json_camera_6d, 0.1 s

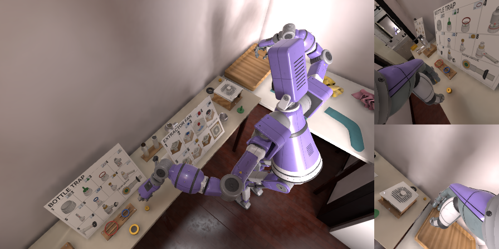R 477 -441 1401, 2 57 82, -86 -41 31, 27, tips 15 26 124, 24 68 125, 6 67 125, -10 40 66. L -189 343 1077, 3 57 82, 82 -48 31, 35, tips 15 -22 124, 24 -72 126, 6 -72 125, -10 -40 65. Base. Camera 2097, -2 -57 -82
{"right": {"position": [0.477, -0.441, 1.401], "rotation": [-0.511, 0.713, -0.480, -0.859, -0.410, 0.307], "gripper": 0.027, "thumb": [0.015, 0.026, 0.124], "index": [0.024, 0.068, 0.125], "middle": [0.006, 0.067, 0.125], "ring": [-0.010, 0.040, 0.066]}, "left": {"position": [-0.189, 0.343, 1.077], "rotation": [-0.572, -0.666, 0.478, 0.820, -0.484, 0.306], "gripper": 0.035, "thumb": [0.015, -0.022, 0.124], "index": [0.024, -0.072, 0.126], "middle": [0.006, -0.072, 0.125], "ring": [-0.010, -0.040, 0.065]}, "base": [0.000, 0.000, 0.000]}

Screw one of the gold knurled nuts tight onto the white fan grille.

{"right": {"position": [0.477, -0.441, 1.402], "rotation": [-0.511, 0.713, -0.479, -0.859, -0.410, 0.307], "gripper": 0.027, "thumb": [0.015, 0.025, 0.124], "index": [0.024, 0.068, 0.125], "middle": [0.006, 0.067, 0.125], "ring": [-0.010, 0.040, 0.066]}, "left": {"position": [-0.205, 0.391, 1.099], "rotation": [-0.683, -0.589, 0.431, 0.730, -0.570, 0.378], "gripper": 0.037, "thumb": [0.015, -0.020, 0.125], "index": [0.024, -0.073, 0.125], "middle": [0.006, -0.073, 0.126], "ring": [-0.010, -0.040, 0.066]}, "base": [0.000, 0.000, 0.000]}
